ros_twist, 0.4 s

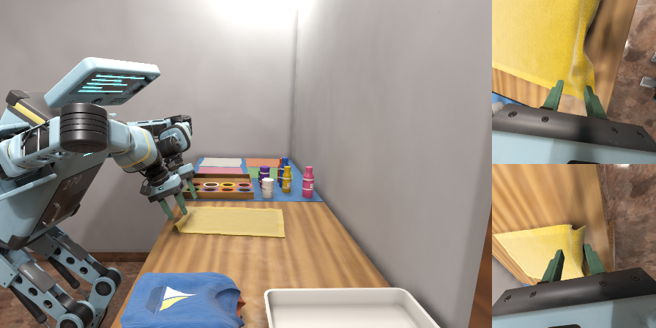R 486 -84 54, 40 10 -91, -92 2 -40, 39. L 483 81 52, 39 -12 -91, -92 1 -40, 39. Base. Camera 775 -1093 455, -6 97 -22, 100 7 2

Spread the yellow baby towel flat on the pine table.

right_twist: {linear: {x: 0.009, y: -0.002, z: -0.009}, angular: {x: 0.02, y: 0.64, z: 0.00}}
right_gripper: {position: 0.040}
left_twist: {linear: {x: 0.006, y: 0.003, z: -0.009}, angular: {x: 0.00, y: 0.63, z: 0.02}}
left_gripper: {position: 0.039}
cmd_vel: {linear: {x: 0.000, y: 0.000}, angular: {z: 0.000}}
